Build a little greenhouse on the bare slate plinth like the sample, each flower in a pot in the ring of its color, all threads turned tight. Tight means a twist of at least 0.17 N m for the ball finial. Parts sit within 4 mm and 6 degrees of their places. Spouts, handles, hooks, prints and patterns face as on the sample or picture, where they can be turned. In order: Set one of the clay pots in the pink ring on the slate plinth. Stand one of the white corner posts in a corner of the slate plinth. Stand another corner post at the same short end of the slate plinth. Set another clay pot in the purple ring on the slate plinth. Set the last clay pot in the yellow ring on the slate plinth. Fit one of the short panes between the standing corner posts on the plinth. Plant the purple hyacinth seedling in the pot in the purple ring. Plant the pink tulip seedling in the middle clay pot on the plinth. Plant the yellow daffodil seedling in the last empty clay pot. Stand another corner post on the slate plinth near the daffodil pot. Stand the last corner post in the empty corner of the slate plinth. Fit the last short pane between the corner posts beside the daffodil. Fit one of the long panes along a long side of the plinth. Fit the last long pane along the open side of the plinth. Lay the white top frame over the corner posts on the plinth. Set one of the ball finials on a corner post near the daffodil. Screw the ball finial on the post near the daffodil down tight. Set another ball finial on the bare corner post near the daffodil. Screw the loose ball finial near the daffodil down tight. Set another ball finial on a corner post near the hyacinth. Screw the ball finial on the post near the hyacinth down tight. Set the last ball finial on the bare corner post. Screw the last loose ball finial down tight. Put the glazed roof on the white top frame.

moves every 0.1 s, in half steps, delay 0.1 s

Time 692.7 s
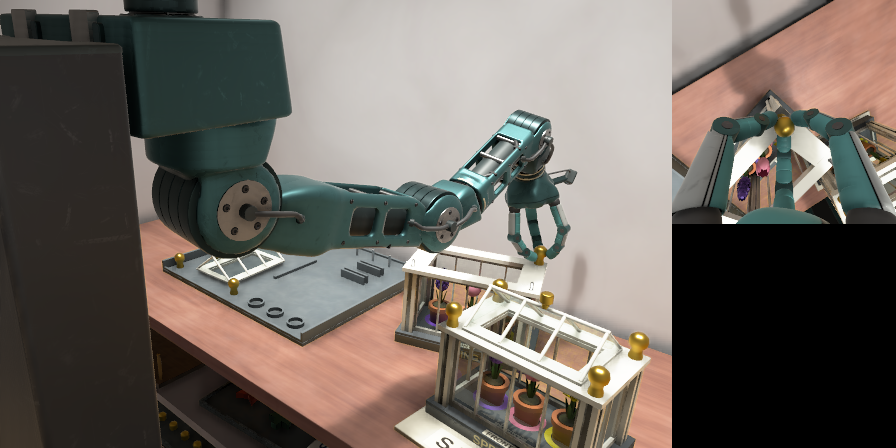C520 R598600489524596485471492405019t500482652i516509653m485509652e533567439

R499500503499572498500i488493494m510494495
R498500501501540497500
hold
R498500501500502500500
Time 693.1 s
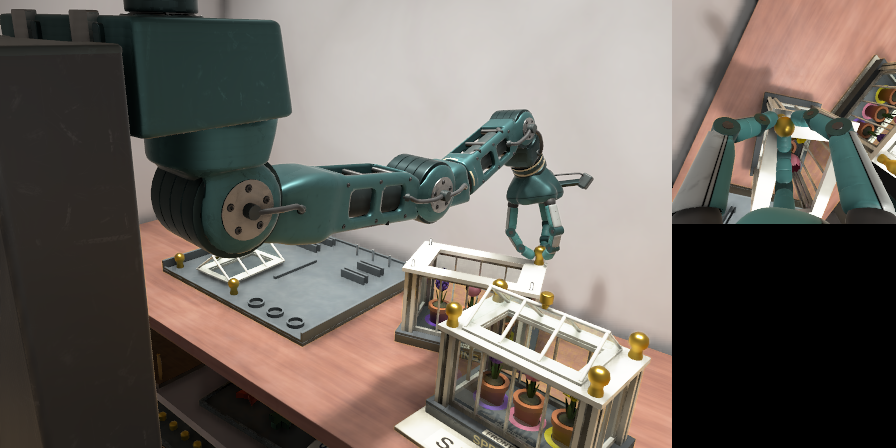C520 R598600489516596476434493425019t500483652i516509652m485509652e530558445

Rt500505498i492495496m506496497
Rt500506497i491494495m507496496
Rt500505498i493495497m506496497
R497500499500494500500t500502499i497498499m502499499
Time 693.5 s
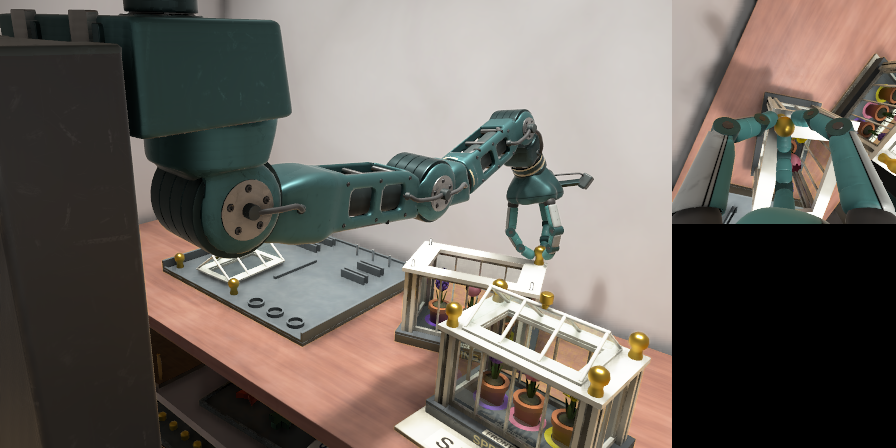C520 R598600489516596476434492426019t500482652i516509653m485509652e530558445

R497500499500486500500t500499500i501500500m499500500
R497500499500474500500t500499500m499501500
R497500499500462500500t500498500i501501500m498501500
R499500498500448500500t500498500i501501500m498501500
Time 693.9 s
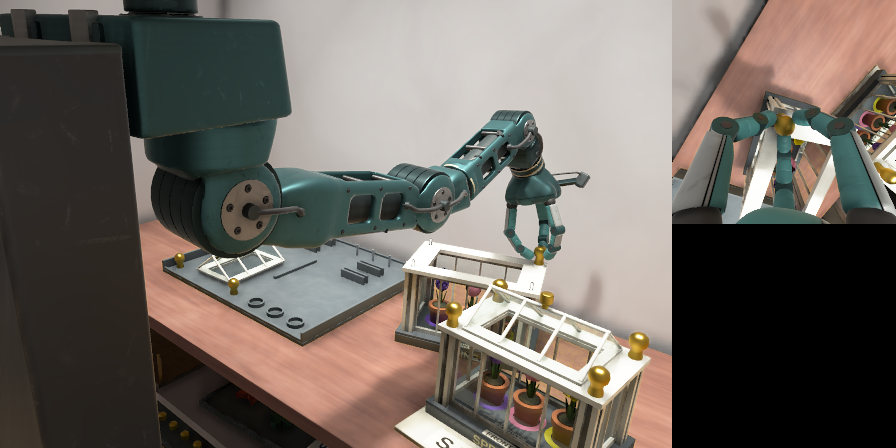C520 R597600489519596478444493417023t500480653i518510653m484509652e530562444

R498500497498434501500i501501499
R500500496499414503500
R500498496501396502500
R501498495501388502500
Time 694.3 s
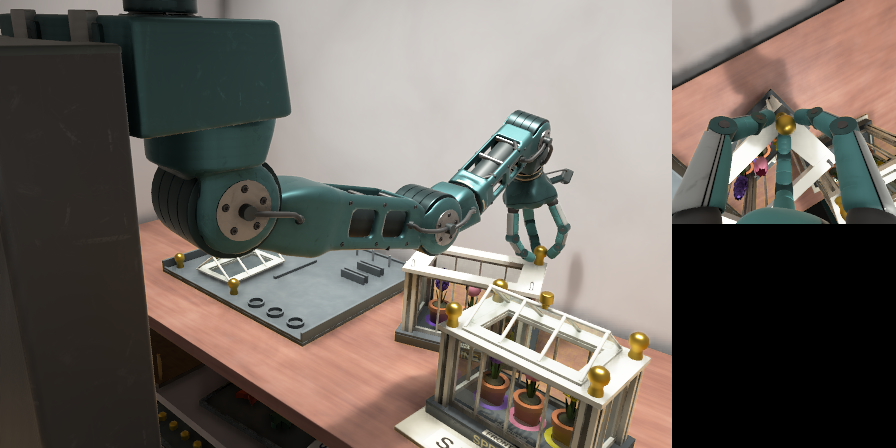C520 R597600489527596491495492400026t500479652i519511652m482510652e533568439

R501500495501390502500
R502498496501410502500t500499500
R503498498501432502500m499501500
R500498500501454502500
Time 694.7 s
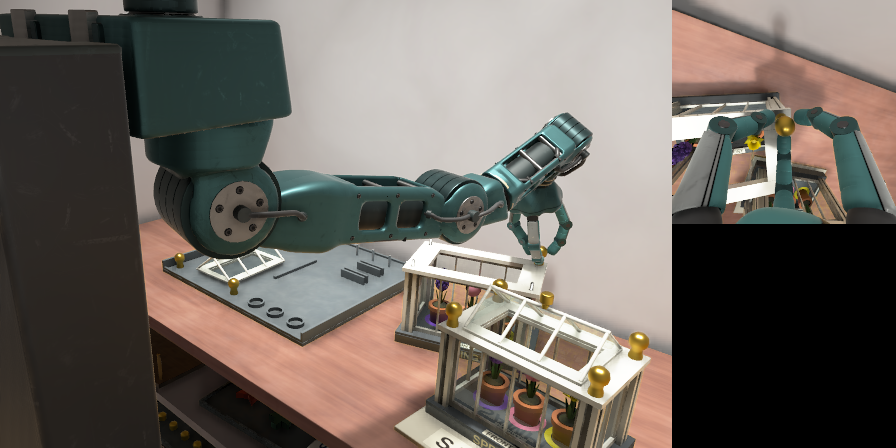C520 R597600489526596511561493421027t500478652i519511652m482510652e539561433

R499498498
R499500498500494500500
hold
hold
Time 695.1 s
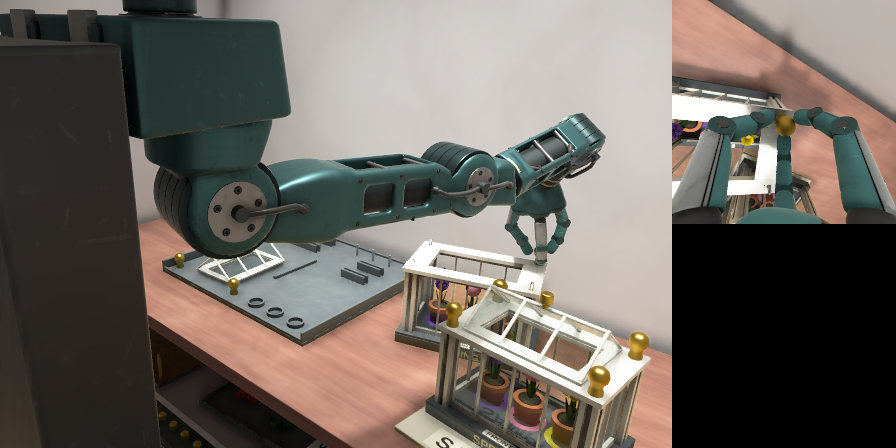C520 R597600489523596515572493431028t500478652i519511652m481511652e541551432

hold
R500500500500504500500t500505500i496498500m503498500
R500500500500506500500
R498500501500510500500t500505500i496498500
R498500501500516500500i501500500m503498500
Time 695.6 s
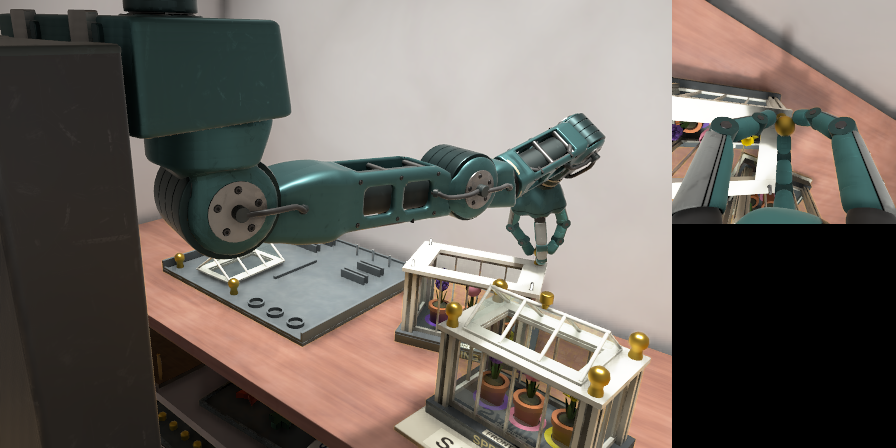C520 R597600489524596515571493430023t500481653i518510653m483510652e541552432

R498502501500528500500t500500499m504498501
R499502503500542500500t500503499i496498498m502499499
R500500504500554500500t500506497i490494496m506497497
R500500504500564500500t500507497m507496495
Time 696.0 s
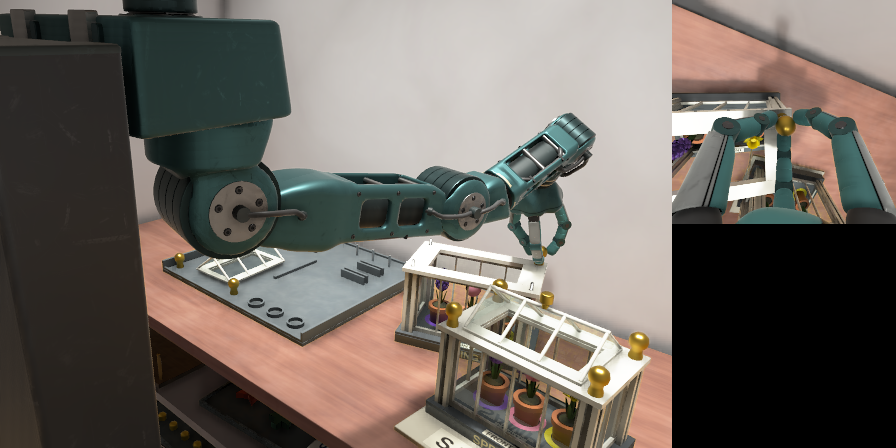C520 R597600489526596510556493417022t500482652i518511653m484509653e539561433

R500500504499584498500
R500500504499600498500t500506498
R501500506502610499500
R503500505502608499500i491495496
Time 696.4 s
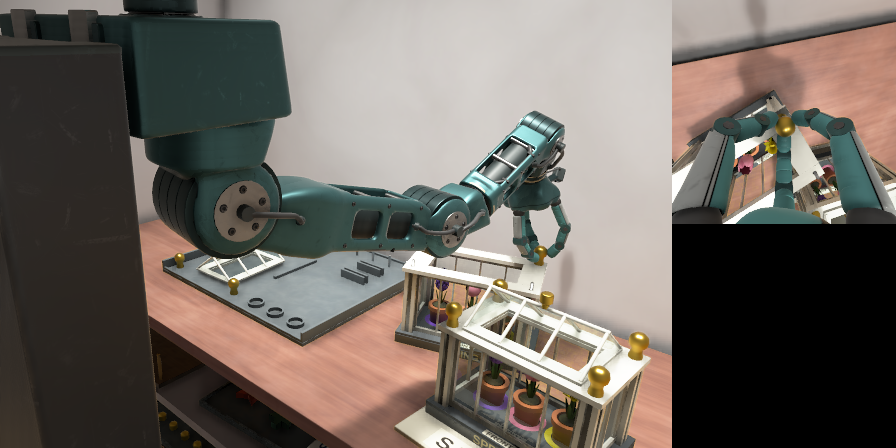C520 R597600489527596493501492400020t500483652i517510652m484509652e534568437

R502498503502594499500t500507497i490494495m509495496
R502498503500572500500t500508496i489493494m510495495
R501498502499540498500t500507497i490494495m509495496
Rt500506498i491495496m507496496
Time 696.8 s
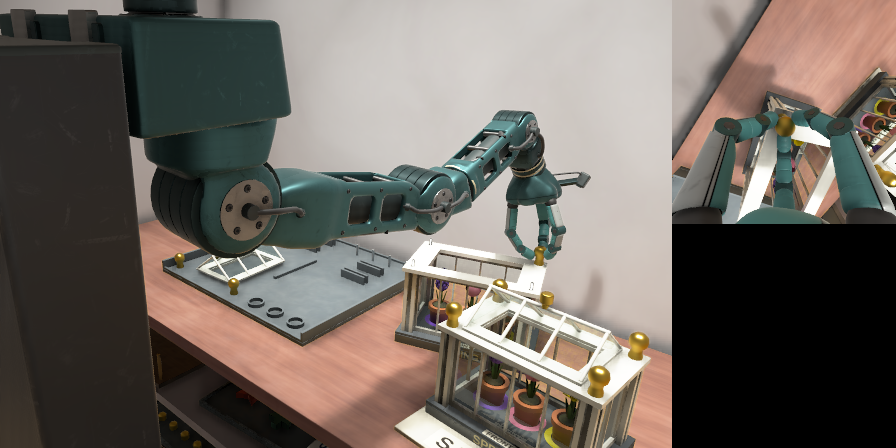C520 R598600489517596478439493421019t500484652i517510652m484509652e531560444

Rt500505498
R500498500500500500500
hold
hold
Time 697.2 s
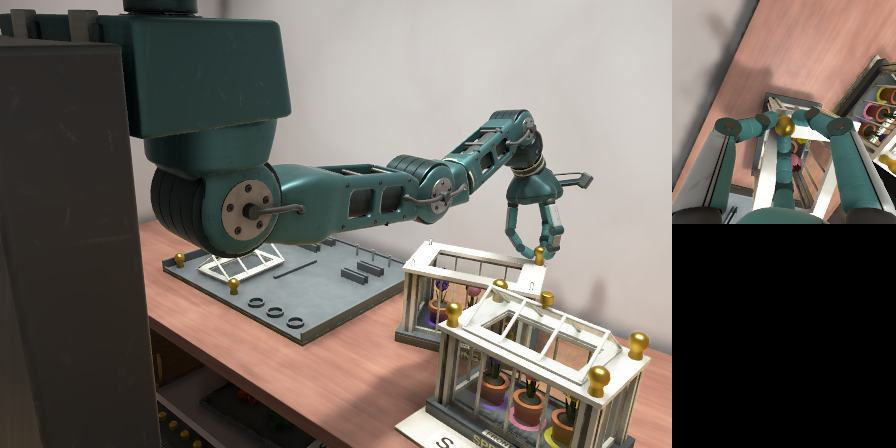C520 R598600489517596477434493425020t500483652i517510652m484509652e530558445

hold
hold
R498500501500494500500t500503499i496497498m504498498
R498500501500486500500t500501500i499500500m501500500
R498498501501474502500t500499500i501500500m499501500
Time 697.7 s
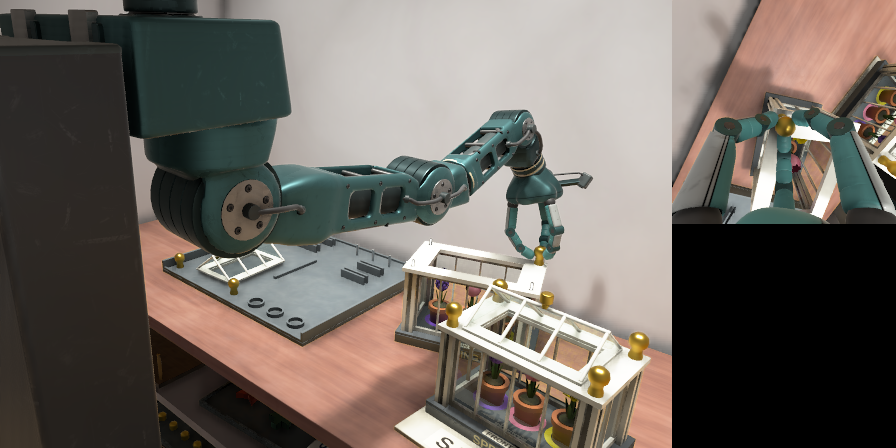C520 R598600489517596477436493423020t500483653i517510653m484509652e530559445

R499500498501462502500t500498500i501501500m498501500
R498500497500448500500t500497500i502501500m498501500
R498502497500434500500t500497500m497501500
R499500494500414500500m499501500
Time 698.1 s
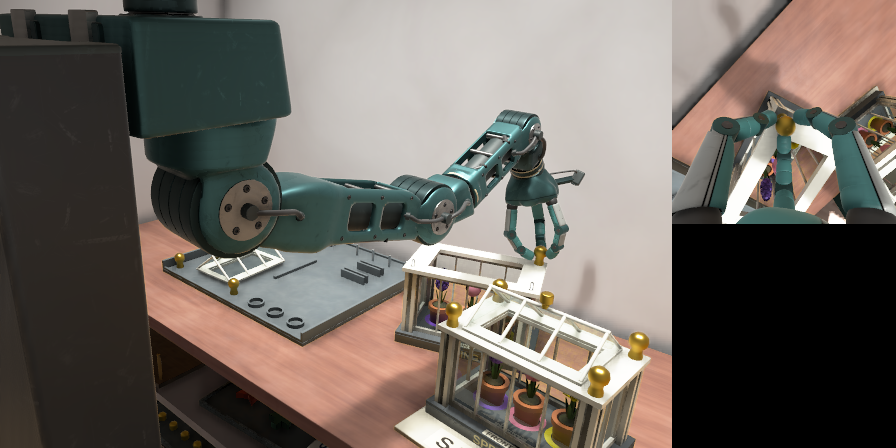C520 R598600489523596484463493407025t500480653i519511653m482510652e531565442

R500500493498398501500t500498500
R500500493500388500500i500500499
R501500495501390502500
R501500497501410502500t500499500
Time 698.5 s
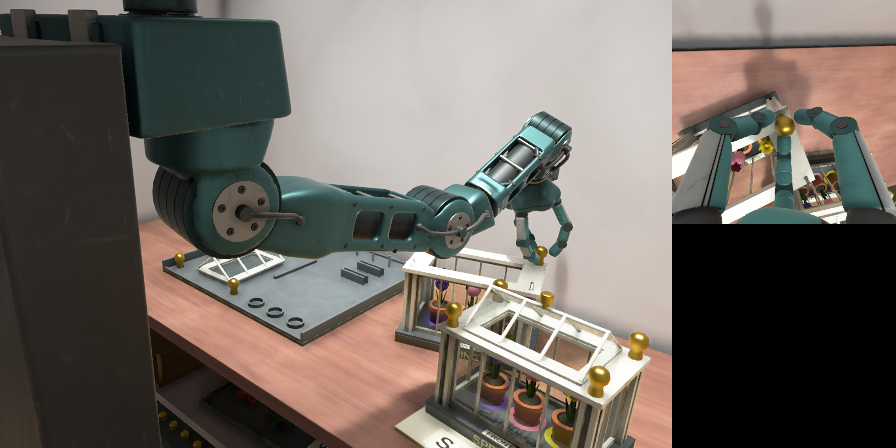C520 R597600489529596503535493406028t500478653i520511653m481511652e536568435

R502498499501432502500
R499500498500454500500m499500500
R499498498500478500500
hold
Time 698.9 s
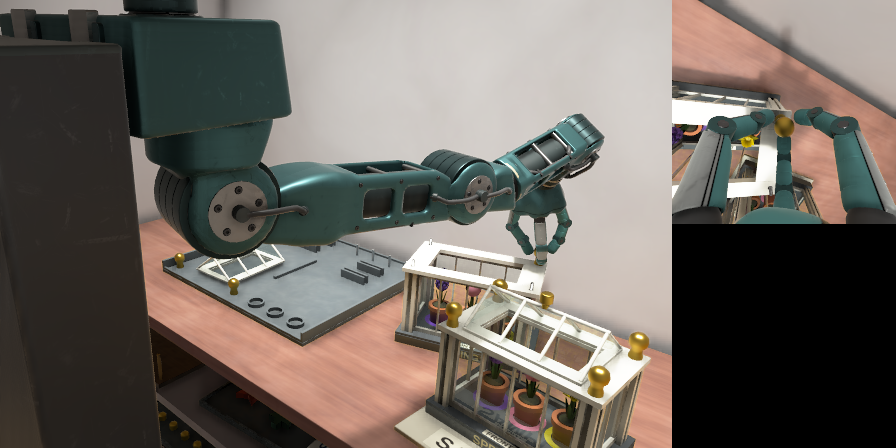C520 R597600489524596516572493430028t500477653i520511652m481511652e541554432

hold
hold
R500500500500502500500t500506499i496498500m504498500
R500500500500506500500
R500500500500510500500t500505500
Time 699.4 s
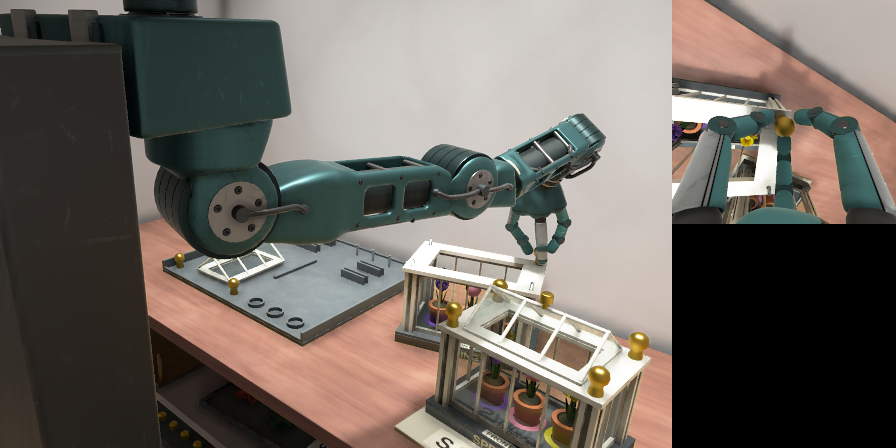C520 R598600489524596516572493431027t500479653i519511652m481511652e541552432

R500500500500516500500t500499500i496498500m499500500
R500500500500528500500t500507497i491495496m509495496
R499502503500540500500t500515493i483490490m518489490
R499502503500552500500t500515492i483490489m519489489
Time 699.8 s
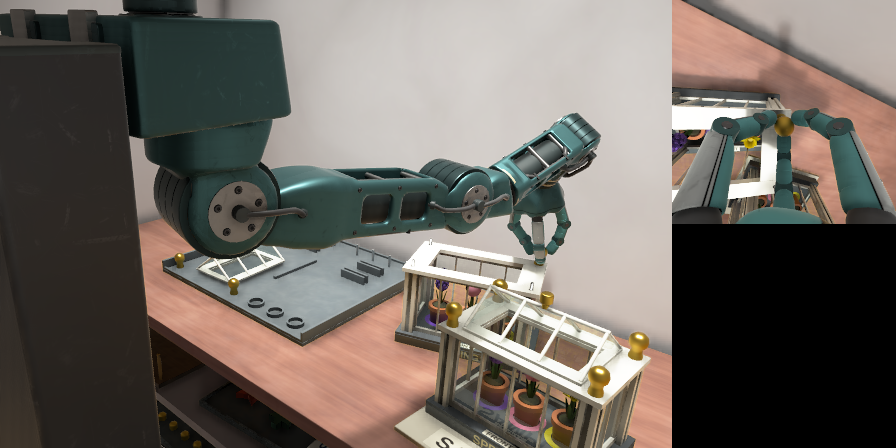C520 R598600489526596513562494422021t500481652i516509653m483510652e540558432

R499500503500562500500t500513493i484491490m517490490
R499500503499578498500t500514493i483490490m518489490
R500500504499592498500i482490489m518489489
R500500504500590500500t500515492i481489488m520488488
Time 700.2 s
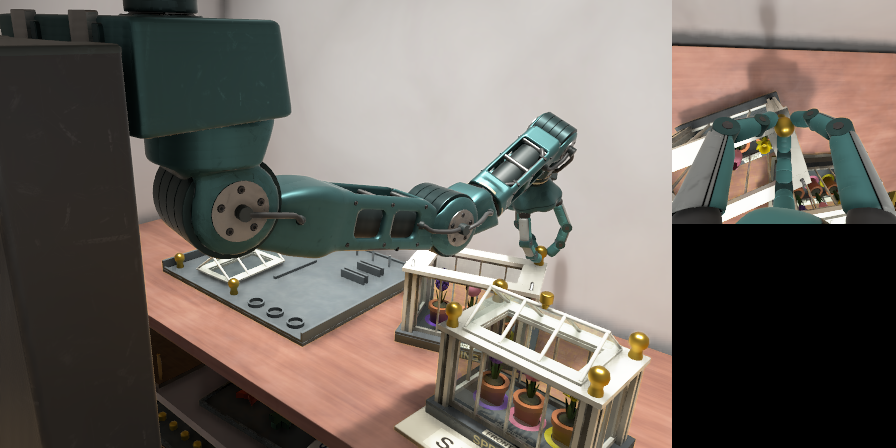C520 R598600489528596500523493403018t500483652i515509652m484509652e536567435

R502500503500582500500t500517491i480488487m521488487
R502500503500574500500t500518491i478487486m522487486
R501500502501570497500t500518490i477487485m523486485
R501500502501560497500
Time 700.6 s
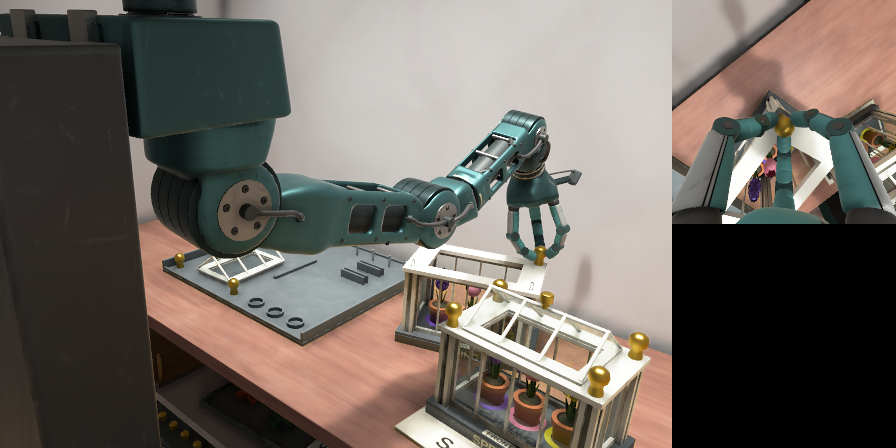C520 R598600489523596483463492407018t500484651i515509652m484509652e532565441

R501498502499546498500
R501498502500526500500
hold
hold
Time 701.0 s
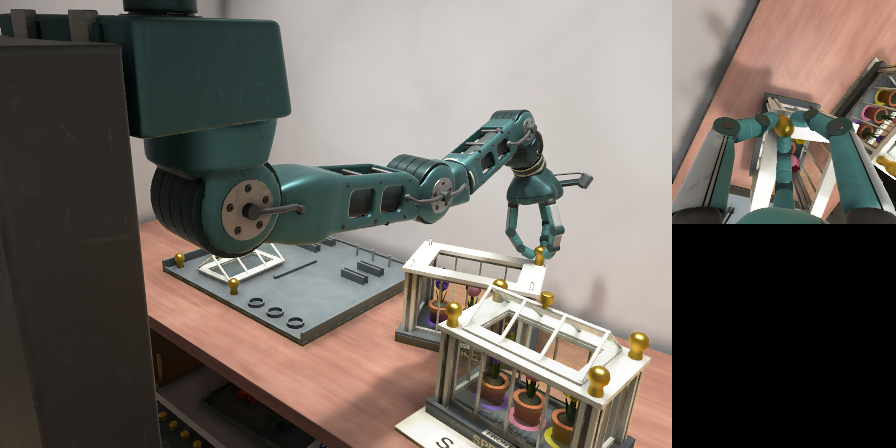C520 R598600489516596476434493425018t500484651i515509652m484509651e530558445

hold
hold
R500498500500496500500t500509496i488493494m512493494
R500498500500488500500t500499500i499500500m501500500
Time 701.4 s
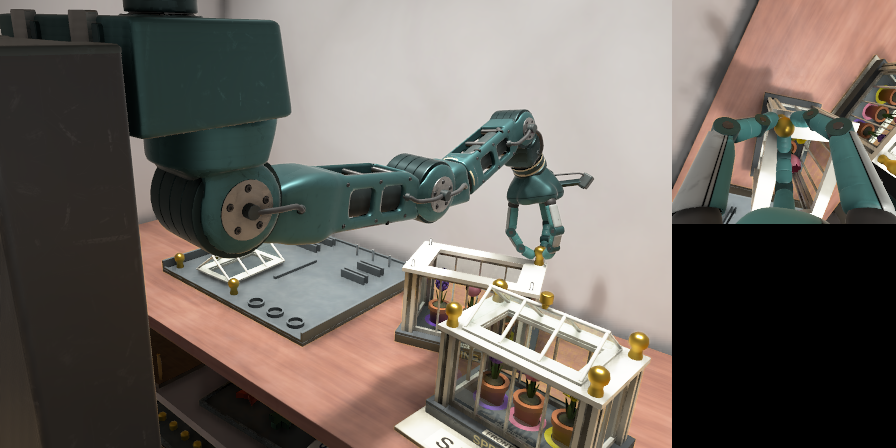C520 R598600489517596476434493425018t500484651i515509652m484509651e530558445

R500500500500474500500i501500500m499500500
R499500498500462500500t500499500i501501500m499501500
R498502497500448500500t500499499i501501499m499501499
R498502497500434500500
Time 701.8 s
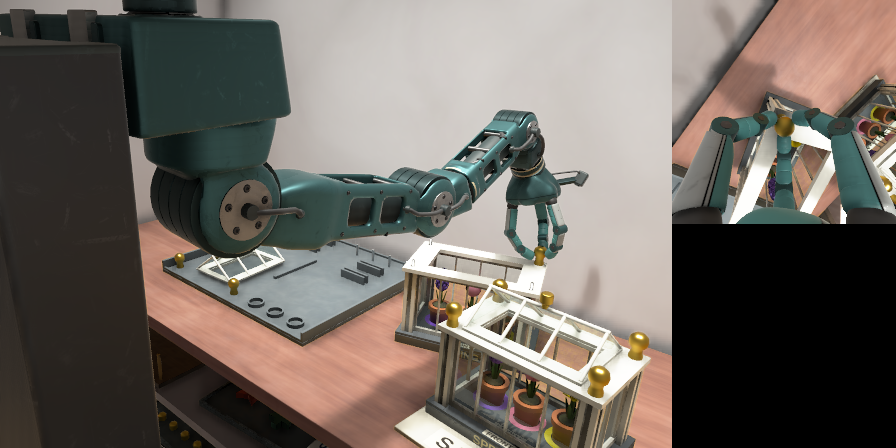C520 R598600489521596480452493413023t500481652i517510652m482510652e531563443

R498500497500414500500
R497500495498396501500
R499500494498388501500
R501500495499390503500m501500500
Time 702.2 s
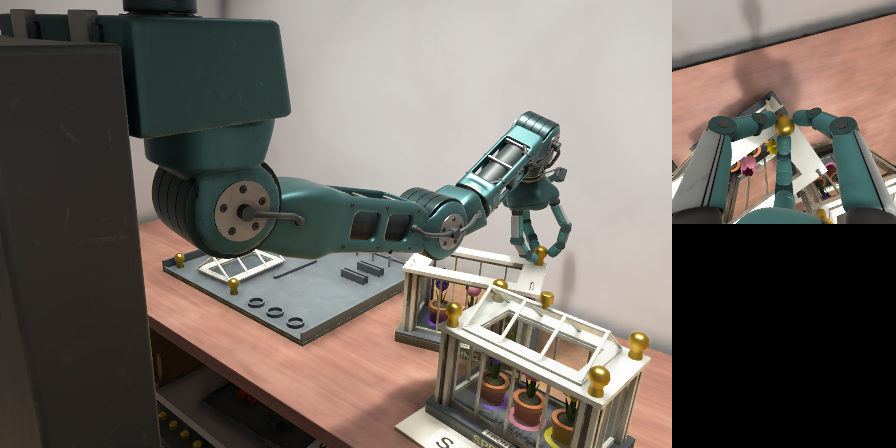C520 R597600489529596497515492401024t500480651i518510652m482511651e534569437

R502500496501408502500
R502498499501430502500
R499498498501456502500
R499498498500480500500t500500501
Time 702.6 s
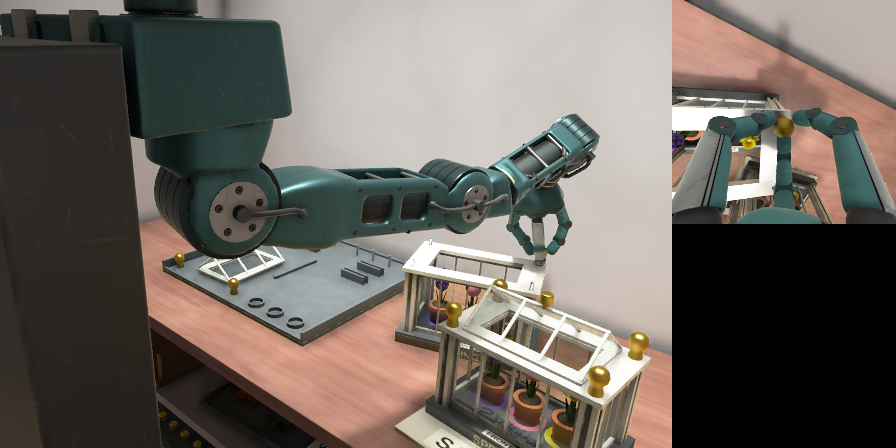C520 R598600489525596514569492428024t500480651i518510651m482510651e540557433

hold
hold
Rt500499501i501501501m498501501
R500500500500504500500t500504501i498499501m502499501
R500500500500506500500
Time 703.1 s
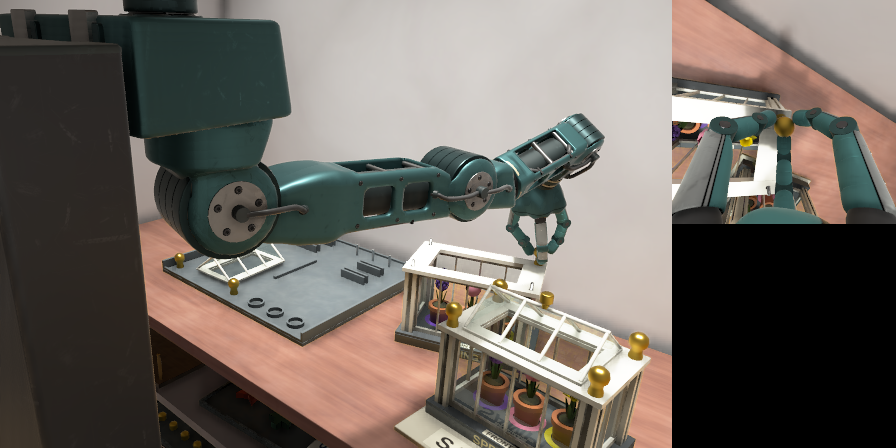C520 R598600489525596515572492431024t500480652i518510652m482510651e541553432

R498500501500510500500t500505500i496498500m503498500
R500500500500516500500t500500499i496497500m504498500
R500500500500528500500t500509496i491495496m509495496
R500500500500542500500t500516492i482490489m518490490
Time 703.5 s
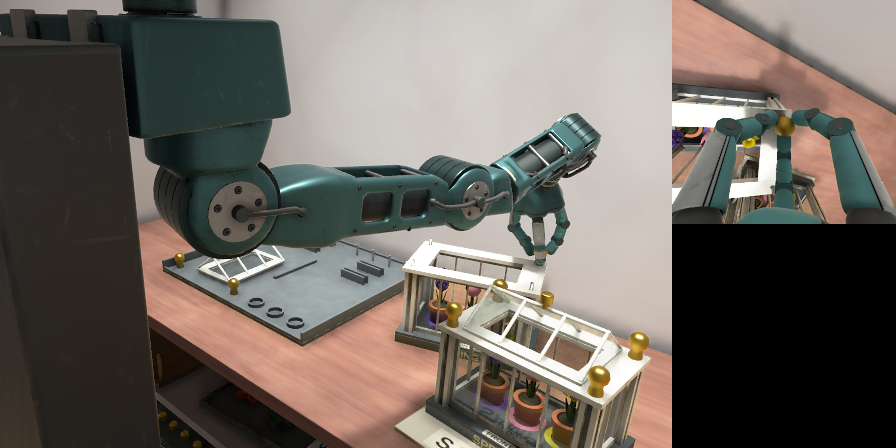C520 R597600489526596513567492426021t500482653i517510653m483510653e541557432

R499500503500554500500t500523487i475486482m524486483
R499498503500564500500t500522488i476486483
R499498503500574500500
R499498503500580500500t500520489m523487485
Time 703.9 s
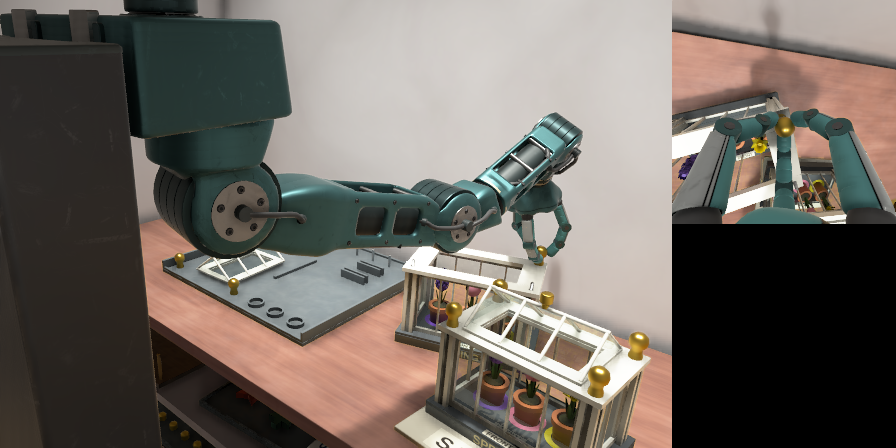C520 R598600489528596503536492407017t500484652i515509652m485509652e537566434

R499498503499582498500
R499498503499580498500
R501498502499580498500
R501498502500578500500
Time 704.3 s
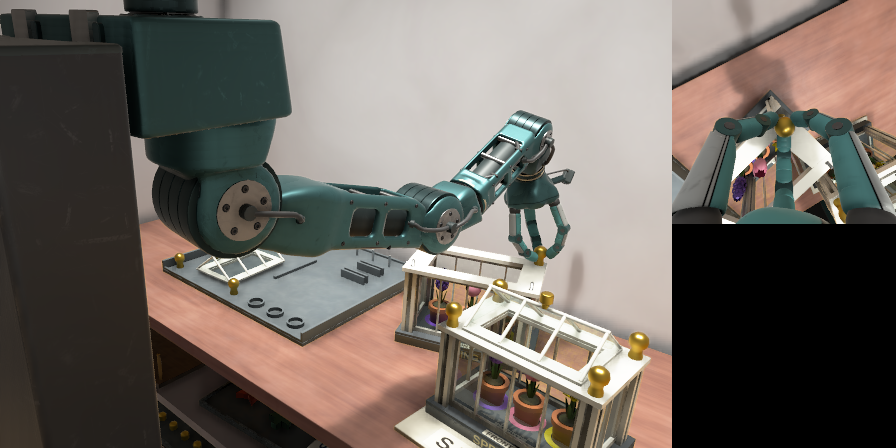C520 R598600489525596486479492403017t500484652i515509652m485509652e533567440

R501498502500566500500
R500498500501550497500
R500498500501528497500
R500498500499512498500
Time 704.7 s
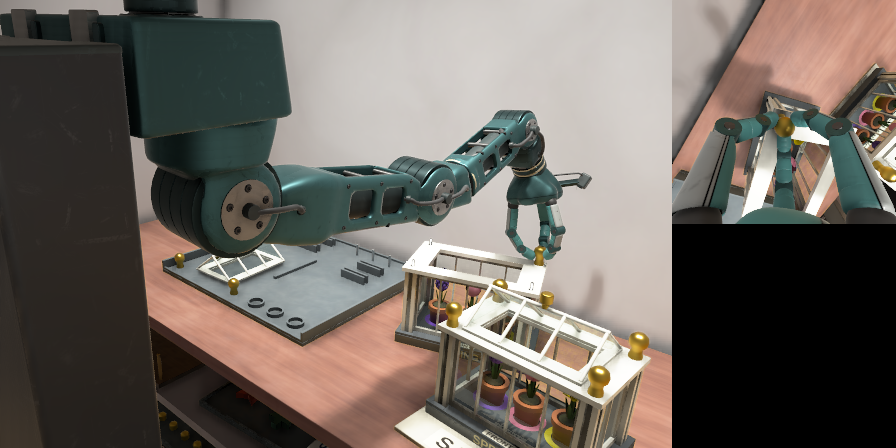C520 R598600489517596476438492422017t500484652i515509652m485509652e531558444

hold
hold
R499496498502496499500t500515492i482489488m518489489
R499496498502490499500t500505498i493496497m506496497
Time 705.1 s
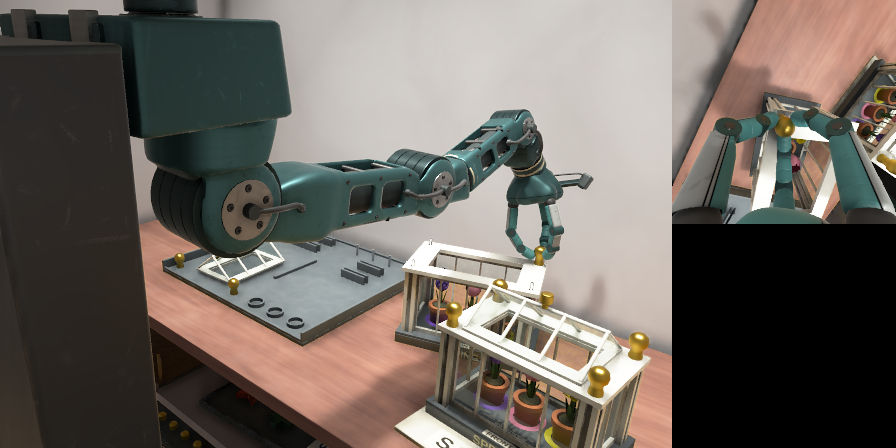C520 R598600489516595475434492425017t500484652i515509652m485509652e530556445

R497498499500476500500t500499500i501500500m499500500
R496498498500464500500t500499500
R496498498500450500500t500498500i501501500m499501500
R498498497500436500500t500498499i501501499m498501499
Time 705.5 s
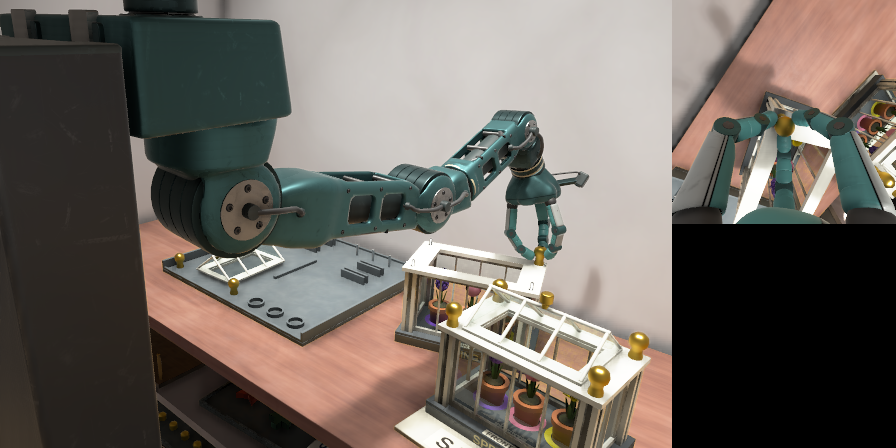C520 R598600489520596479448492415021t500482653i517510653m484510652e531563443

R497500495501414502500t500498499i502501499m497502499
R499502494501396502500m498501500
R500500493501388502500i501501500m499500500
R501500495501390502500t500499501m500500501
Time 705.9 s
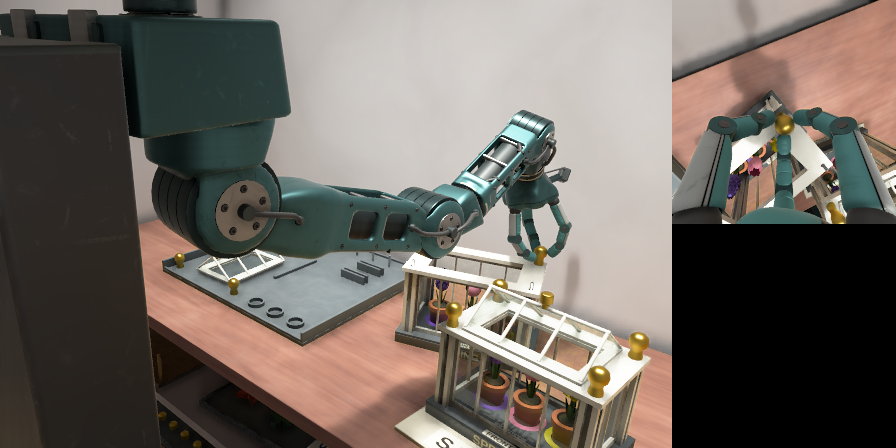C520 R597600489529596494504492400026t500479652i519511652m481511651e534569437

R501500497501408502500
R501498497501428502500t500499500
R499498498501456502500t500499500
hold
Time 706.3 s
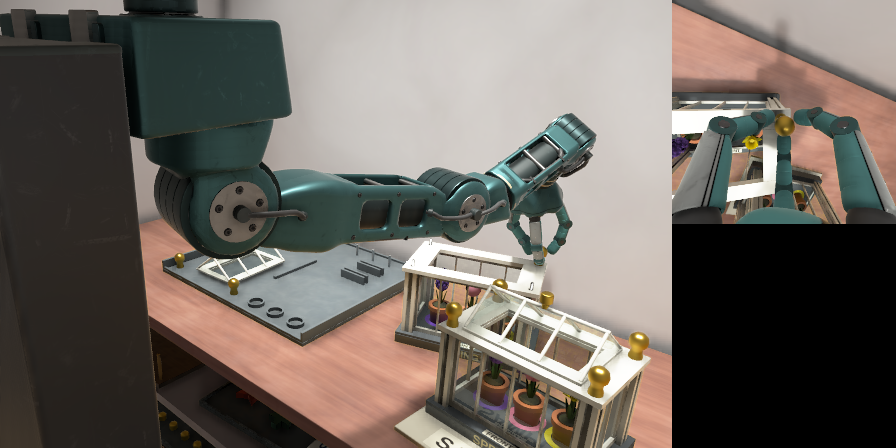C520 R597600489526596513565493425027t500478653i519511652m481511652e540558432

R500502500500496500500m499500500
hold
hold
R500498500500504500500t500501500m501500500
